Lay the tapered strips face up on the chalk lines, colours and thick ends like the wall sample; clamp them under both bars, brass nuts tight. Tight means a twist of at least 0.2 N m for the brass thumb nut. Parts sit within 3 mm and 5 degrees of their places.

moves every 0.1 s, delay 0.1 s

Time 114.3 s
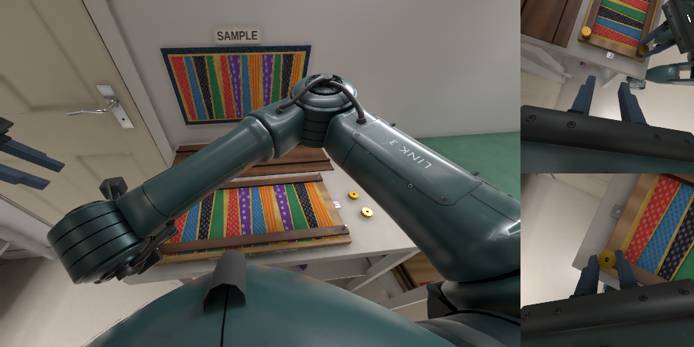C545 R441590288466587535571500570025e521529311 L404557307556582511520500402035e364530228 E492545

R500506500
R500505500
R500504500
R500503500
R500501500
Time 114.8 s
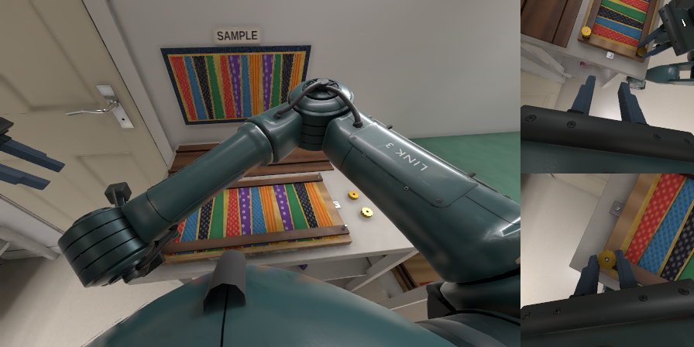C545 R441593288466587535571500570025e521530311 L404557307556582511520500402035e364530228 E492545

hold
hold
R500500500500500500510
hold
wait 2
R500498500
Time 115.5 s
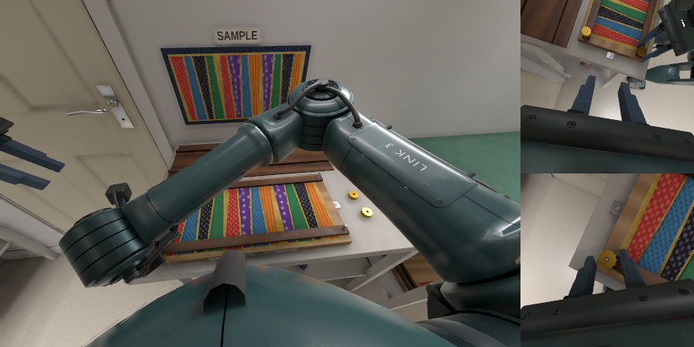C545 R441593288466587535571500570035e521530311 L404557307556582511520500402035e364530228 E492545

R500495500
R506492502499501500500
R515488504498502499500
R531489507497503498500
R548495512495504498500
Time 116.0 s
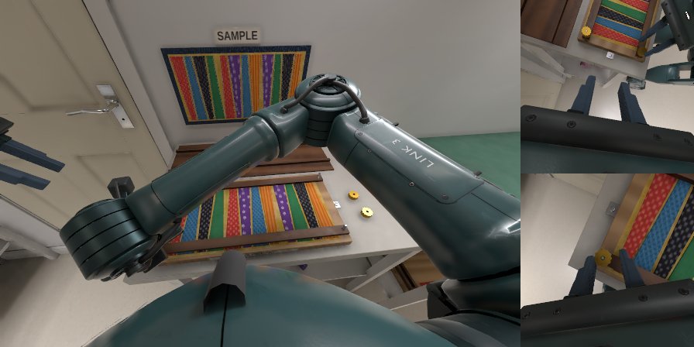C545 R445590288467588534572501569035e524528313 L404557307556582511520500402035e364530228 E492545

R558500516493504497500
R563502518492505497500
R563503519493505496500
R563504519493505496500
R564504519493506496500
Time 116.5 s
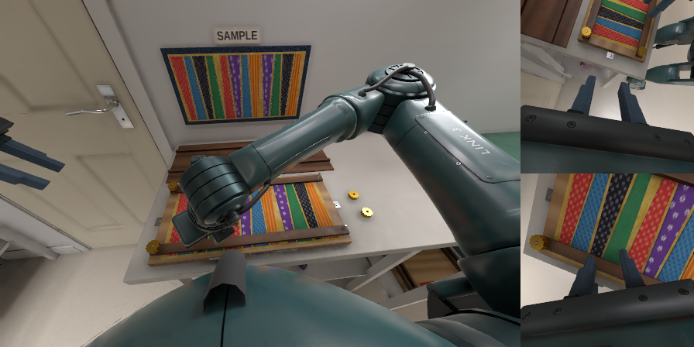C545 R475589297473593526578505563035e555528319 L404557307556582511520500402035e364530228 E492545

R563503518494506495500
R564503517494505495500
R565504516494505495500
R565504515493506495500
R565503514493506495500
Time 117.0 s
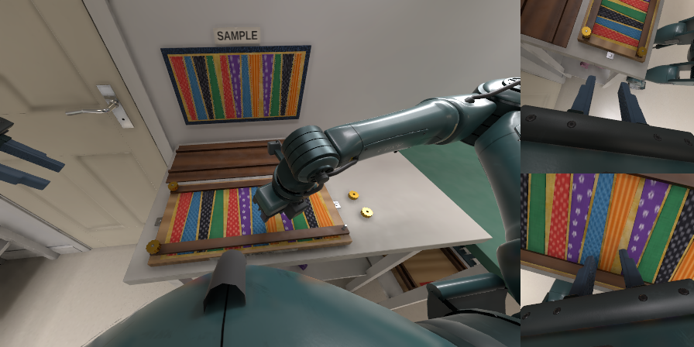C545 R509590306483597517584506554035e593530309 L404557307556582511520500402035e364530228 E492545

R566503511494506495500
R568503508494506494500e548505450
R569503505494506494500e540504448
R569503503495506495500
R565503503495505495500
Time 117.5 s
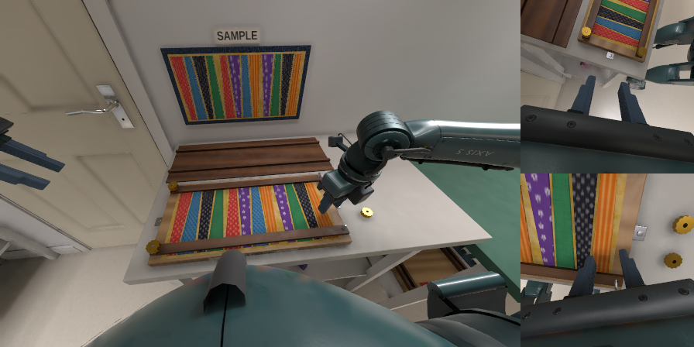C545 R549592312494600506590503543035e624535277 L404557307556582511520500402035e364530228 E492545

R556503504495504495500
R539501506497503496500
R520500504499502498500
R507500502
hold
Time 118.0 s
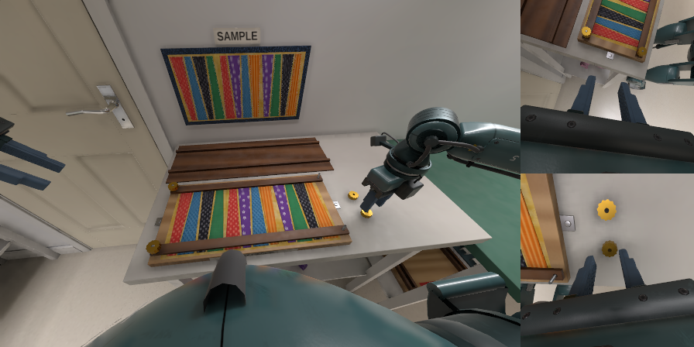C545 R571593313499600501593500537035e629537265 L404557307556582511520500402035e364530228 E492545

R500500501500500499500
hold
hold
R500508500
R500516500
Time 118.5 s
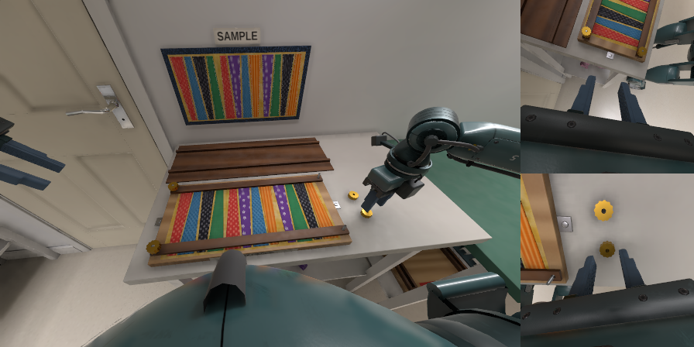C545 R571593314500600501593500537035e629537265 L404557307556582511520500402035e364530228 E492545

R500521500
R500521500
R500514500
R500506500500500500487
hold
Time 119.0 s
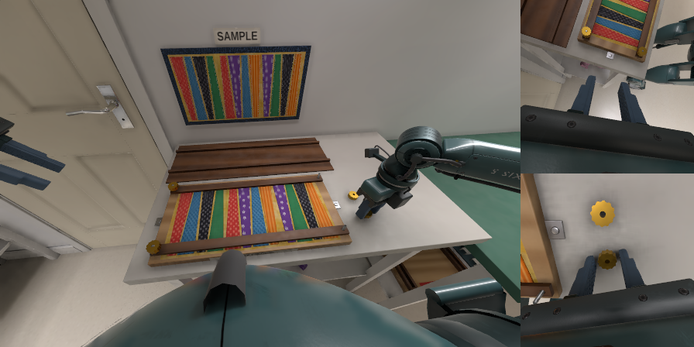C545 R571602314500600501593500537035e629538266 L404557307556582511520500402035e364530228 E492545

hold
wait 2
R500500500500500500496
R500499500
R500492500
R498483499
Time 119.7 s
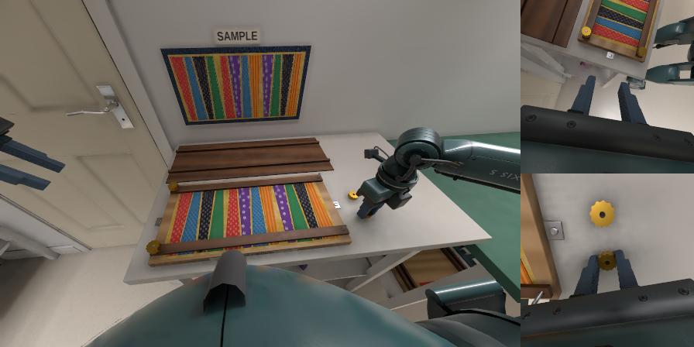C545 R571602314500600500593500537025e629538266 L404557307556582511520500402035e364530228 E492545

R491471494
R481465488
R466474478
R455489471e487489530
R458499473
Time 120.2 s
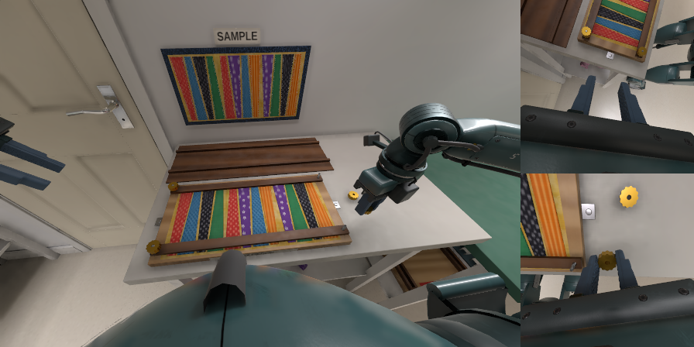C545 R560589307500600501593499537025e627536270 L404557307556582511520500402035e364530228 E492545

R468501479
R483502489
R494501496
hold
hold
hold
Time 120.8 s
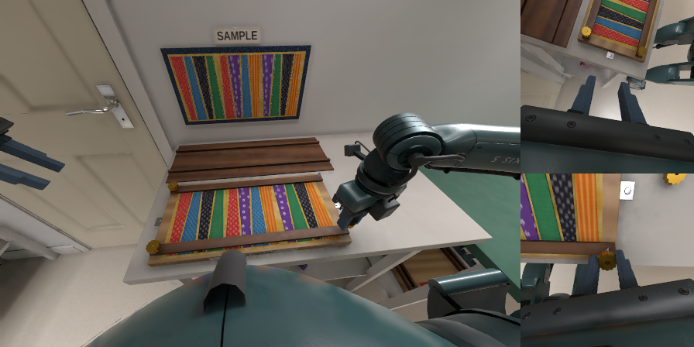C545 R548589299500600500593500537025e622532281 L404557307556582511520500402035e364530228 E492545

R499501500
R499503500500500501500
R500504500
R501505500
R500505500
R500505500
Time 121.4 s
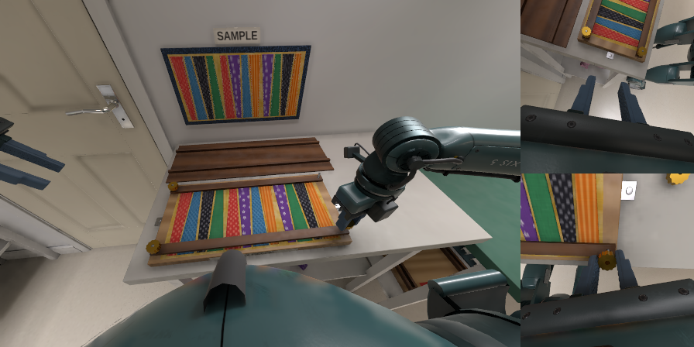C545 R548590299499600500593501537025e622533281 L404557307556582511520500402035e364530228 E492545

R500505500
R500506500
R500505500
R500504500
R500503500
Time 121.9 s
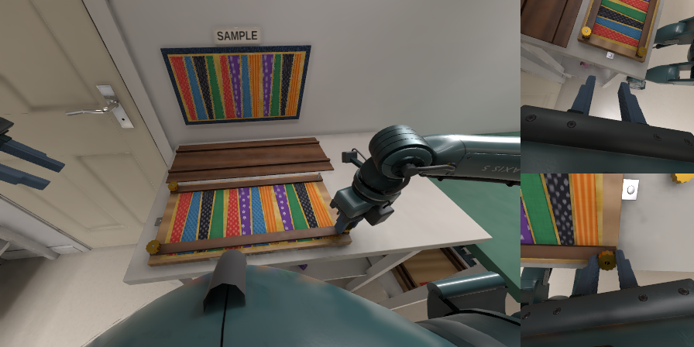C545 R548593299499600500593501537025e622534281 L404557307556582511520500402035e364530228 E492545

hold
hold
hold
R500499500500500500510
hold
hold
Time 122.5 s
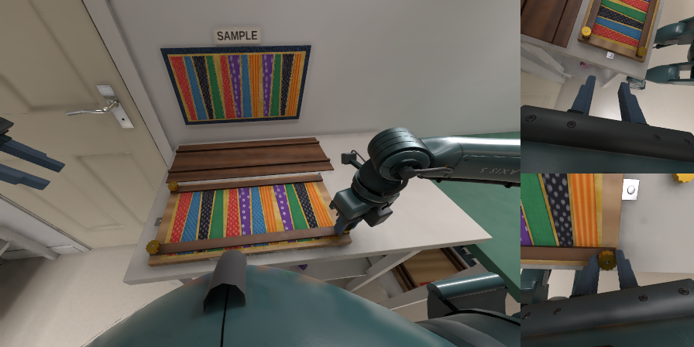C545 R548594299499600500593501537032e622534281 L404557307556582511520500402035e364530228 E492545

hold
R500499500
R500496500
R503492505500501500500
R508489513500502500500
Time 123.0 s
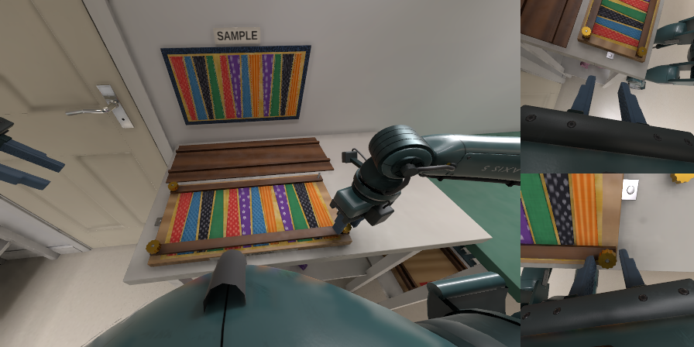C545 R548593299499600500593501537035e622534281 L404557307556582511520500402035e364530228 E492545

R517491526500503500500
R527498541500505499500
R532505549500506499500
R533508550500506500500
R527507541500505500500
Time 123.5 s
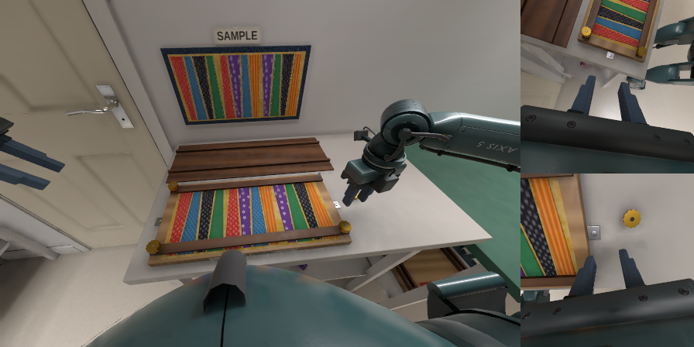C545 R563592321500600500596500528035e624535277 L404557307556582511520500402035e364530228 E492545

R517504525500504499500e498497503
R508502512
R502500505
hold
hold
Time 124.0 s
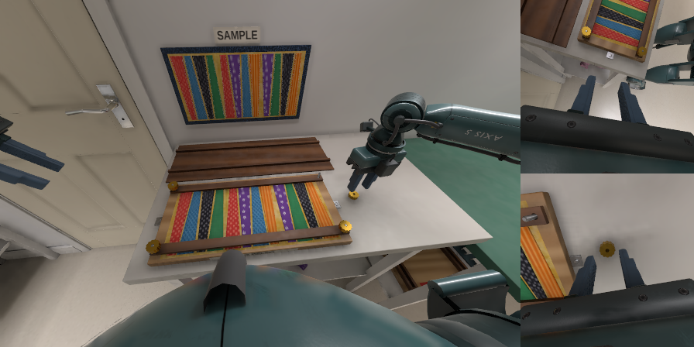C545 R568593328501600500597499524035e624534278 L404557307556582511520500402035e364530228 E492545

hold
R500508500 L504504503499499502500
R500516500 L511511508498499505500
R500521500 L523522517497498511500
R500521500501500500500 L533532524496497516500e508472536
R500515500 L538537527495497519500
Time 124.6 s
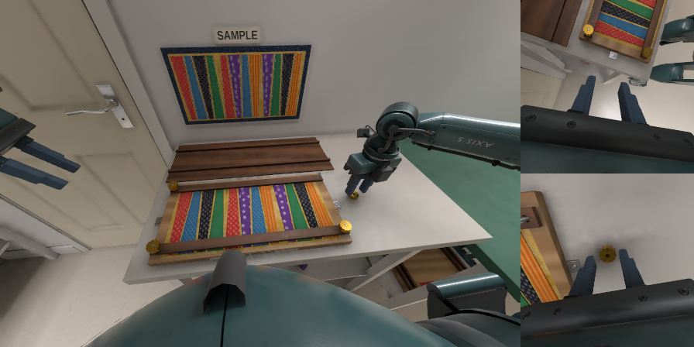C545 R567598328501600500597499525035e623535279 L409562311549587510521499402035e365527233 E492545

R501506500500500500487 L539538529495496520500e521472559
R501501500 L539538529495496520500e529479566
L539537529495496520500
L535532526497496517500
R500499500 L527525520498497514500
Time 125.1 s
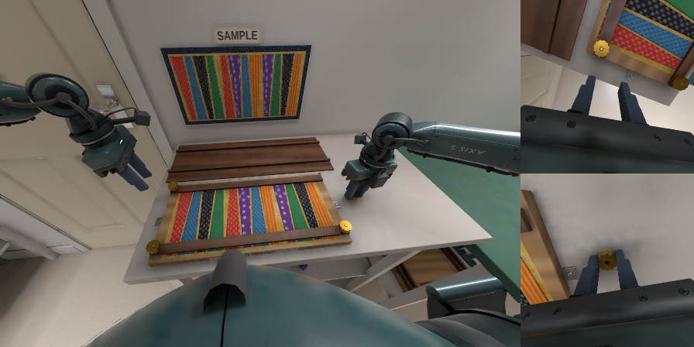C545 R568602328501600500597499525025e623536279 L430582326514599502528499404035e379513265 E492545

R499492500500500500496 L515514512499498508500
R498483501 L506505505500499503500
R491471504500497501500
R480464511500493500500
R465475520500489500500
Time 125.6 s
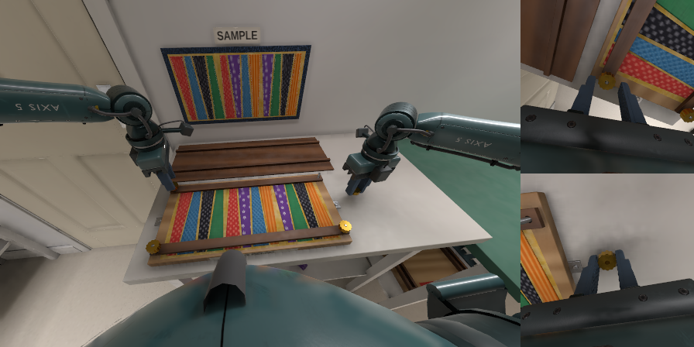C545 R566595329500600501597500526025e623535280 L438589331500600501531501405035e390511278 E492545

R453489527500485500500
R455499525500486500500e466492539
R466502519500489500500
R482501511501494501500 L500500500
R493500504
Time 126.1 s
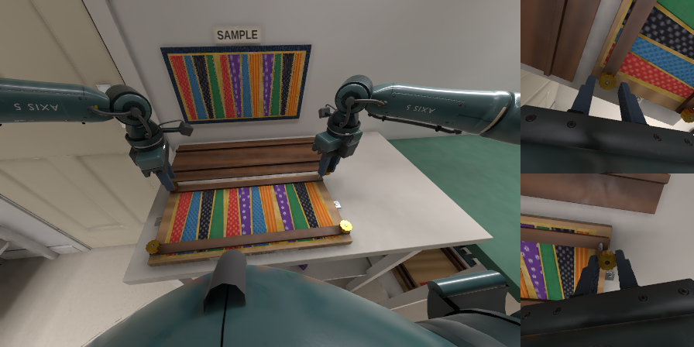C545 R546589341501600500588499547025e608530298 L438589331500600501531501405035e390511278 E492545

hold
R500500500500500500500
hold
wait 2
R500502500 L500501500
R500503500 L500503500
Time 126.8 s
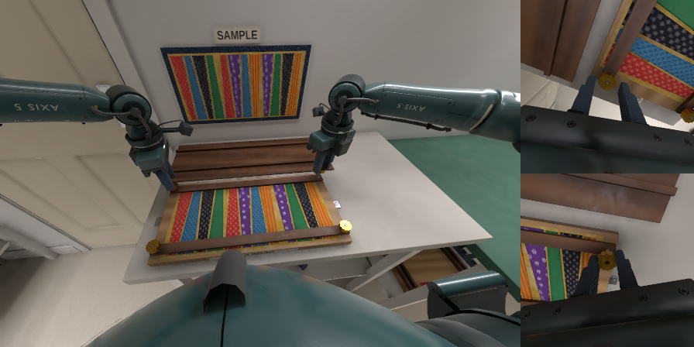C545 R544589342500600501587500549025e607530300 L437589332500600501531501405035e390511278 E492545

R501505500 L500504500
R501505500 L500505499
R500506500 L501505499
R500506500 L501505500
R500505500 L500504500
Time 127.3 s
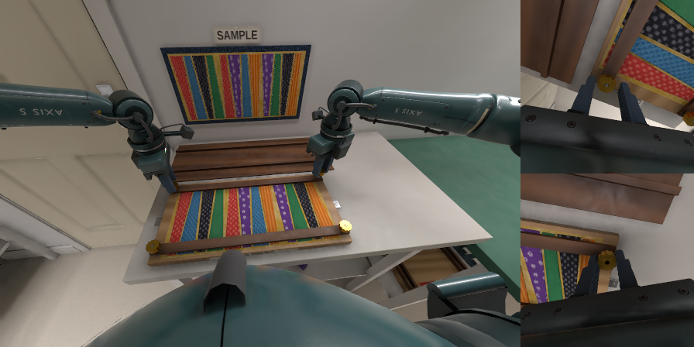C545 R544592342500600501587500549025e607531300 L438591331500600501531501405035e390512279 E492545

R500505500 L500504500
R500505500 L500504500
R500505500 L500504500
hold
hold
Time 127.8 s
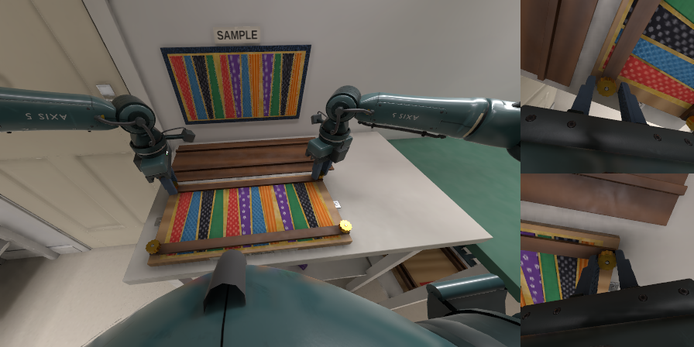C545 R544594342500600501587500549025e607532300 L438593331500600501531501405035e390513279 E492545

hold
R500500500500512500490 L500500500500512500478
R500500500500526500500 L500500500500527500500
R500500500500541500500 L500500500500542500500
R500500500500553500500e500497500 L500500499500553501500e499504501
R500500500500558500500 L500500499500559501500
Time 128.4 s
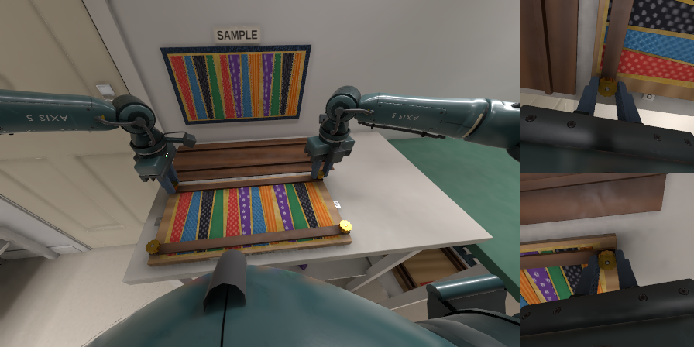C545 R544594342500600501599500515025e607533300 L438593331500600501495501400026e389514279 E492545

R500500500500558500500 L500500499500559500500
R500500500500559500500 L500500499499560500500
R500500501500559500500 L500500499500560501500e499505501
R500500501500559500500 L500500499500560500500
R500500501500559500500e498496501 L500500499500559500500
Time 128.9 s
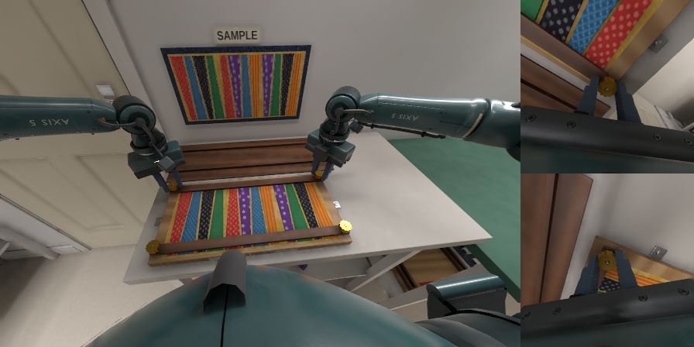C545 R544595342500600500559500419025e606533300 L437594332500600501408500460026e387518279 E492545

R500500501500559500500 L500500499500559501500e499504500
R500500501500559500500 L500500499500560501500
R500500501500558500500 L500500500499559501500
R500500501500558500500 L500500500499560501500e499502500
R500500501500559500500 L500500500500560500500
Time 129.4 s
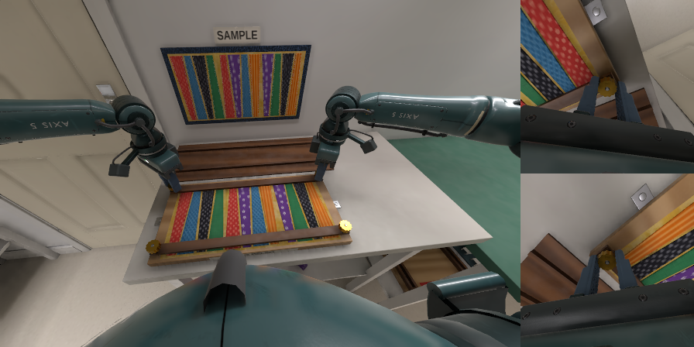C545 R544594342500600500455500411025e606531300 L438593332500600501423499564026e386521279 E492545

R500500501500556500500 L500500500500556500500
R500500501500543500500 L499500500500543500500
R500500501500528500500 L500500500500528500500
R500500501500521500500 L500500500500521500500
R500500501500519500500e498495501 L500500500500520500500
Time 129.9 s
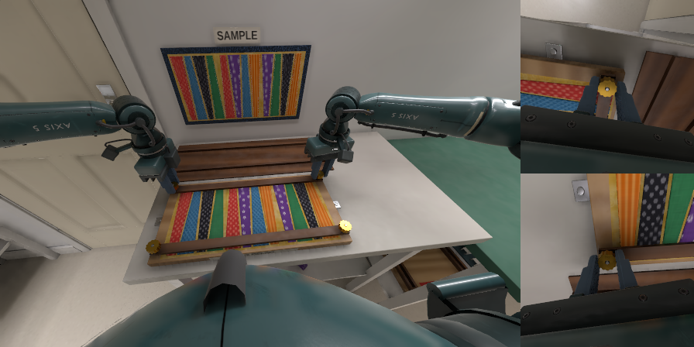C545 R544595342500600500403500477025e606532300 L437594332500600501501499600026e386523279 E492545

R500500501500519500500 L500500500500519500500
R500500501500522500500 L500500500500522500500e501497500
R500500501500535500500 L500500500500536500500
R500500501500550500500 L500500500500551500500
R500500501500557499500 L500500500500558500500
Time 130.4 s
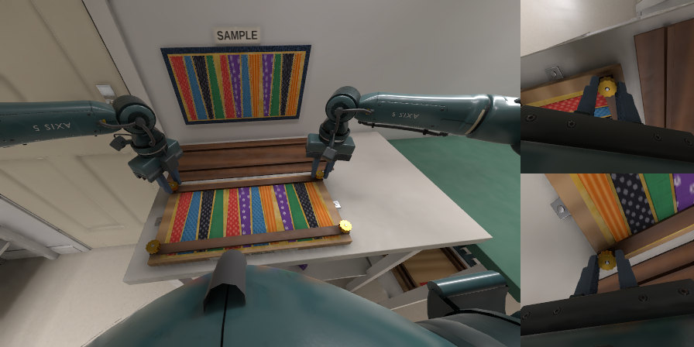C545 R544594342500600500403500523025e606530300 L437594332500600500547500589026e386523279 E492545

R500500500500559499500 L500500500501559500500
R500500500500559500500 L500500500501559500500e500500500
R500500500500556500500 L500500500500557500500
R500500500500546499500e498495501 L500500500500547500500
R500500500500532500510 L500500500500533500510
